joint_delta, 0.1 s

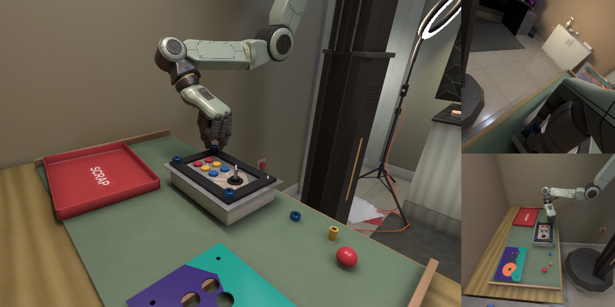R joints -15 18 74 33 -109 -114, 463 205 893, 0 0 -100, -71 70 0, 6, tips 18 39 148, 21 74 150, 8 54 76, -13 52 67. Torso joints 813. Base. Camera 608 860 1166, -26 -87 -41, -96 27 3

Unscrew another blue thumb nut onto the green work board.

R505493511505507518498t500500500m500500500r500500500 B500500500
